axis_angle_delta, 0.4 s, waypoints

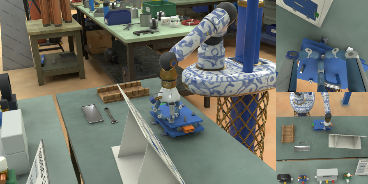R 458 350 62, 2 1 -100, -15 -99 -1, 18, tips 0 -17 133, 15 9 133, -16 5 132. Base. Camera 969 1516 703, -29 -88 -37, -94 33 -5

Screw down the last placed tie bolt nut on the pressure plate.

position: 0.0 -0.1 0.1; rotation: -0.01 -0.01 1.00 54.7; gripper: 1.8; thumb: 0.0 0.0 0.0; index: 0.0 0.0 0.0; middle: 0.0 0.3 0.0
base: 0.0 0.0 0.0
